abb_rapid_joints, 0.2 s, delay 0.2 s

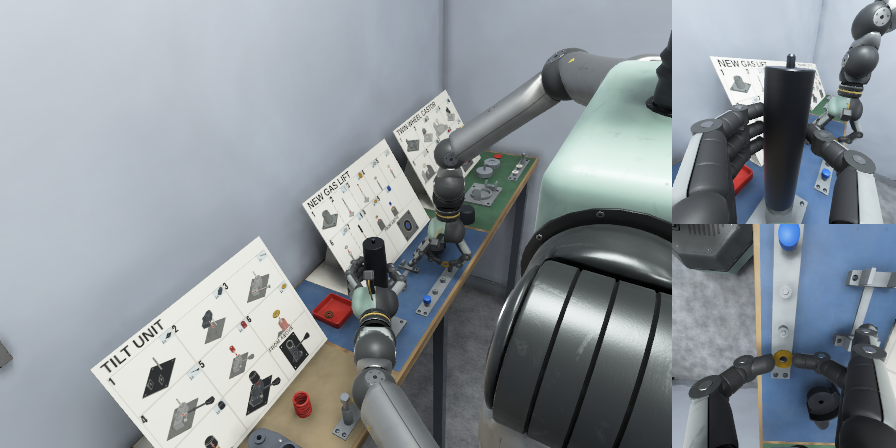R joints 78 63 -116 90 -52 -2 107, 454 -426 48, 0 7 -100, 99 15 1, 17, tips 0 -19 129, 23 87 141, 0 16 130, -23 87 141. L joints 2 5 -34 90 -25 3 95, 506 -175 196, 51 -86 0, -86 -51 0, 42, tips 0 31 144, 23 -28 146, 0 -29 146, -23 -28 146. Torso joints 824. Base. Camera 71 464 828, 53 -65 -54, -81 -57 -12
T_ROB_R: MoveAbsJ [78.4,63.3,-116.3,90.1,-51.6,-1.7,107.2], vmax, fine, tool0;
T_ROB_R: g_MoveTo 16.7;
T_ROB_R: Set_thumb [0.0,-18.6,128.8];
T_ROB_R: Set_index [23.0,86.7,141.4];
T_ROB_R: Set_middle [0.0,15.8,130.2];
T_ROB_R: Set_ring [-23.0,86.9,141.1];
T_ROB_L: MoveAbsJ [2.3,5.0,-34.0,90.4,-25.1,3.0,94.5], vmax, fine, tool0;
T_ROB_L: g_MoveTo 42.5;
T_ROB_L: Set_thumb [0.0,31.4,144.4];
T_ROB_L: Set_index [23.0,-28.4,145.9];
T_ROB_L: Set_middle [0.0,-28.7,146.4];
T_ROB_L: Set_ring [-23.0,-28.5,145.8];
Set_torso [824.3];
Set_base [0.0,0.0,0.0];

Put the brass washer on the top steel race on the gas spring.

T_ROB_R: MoveAbsJ [88.7,64.6,-114.8,100.2,-62.0,-1.8,117.3], vmax, fine, tool0;
T_ROB_R: g_MoveTo 1.9;
T_ROB_R: Set_thumb [0.0,-15.5,127.4];
T_ROB_R: Set_index [23.0,91.6,137.5];
T_ROB_R: Set_middle [0.0,11.5,128.1];
T_ROB_R: Set_ring [-23.0,86.8,141.2];
T_ROB_L: MoveAbsJ [2.4,5.0,-34.0,90.6,-25.1,2.9,94.5], vmax, fine, tool0;
T_ROB_L: g_MoveTo 27.6;
T_ROB_L: Set_thumb [0.0,-9.2,126.6];
T_ROB_L: Set_index [23.0,-3.4,137.8];
T_ROB_L: Set_middle [0.0,-5.3,139.4];
T_ROB_L: Set_ring [-23.0,-3.1,137.1];
Set_torso [822.8];
Set_base [0.0,-0.1,0.0];
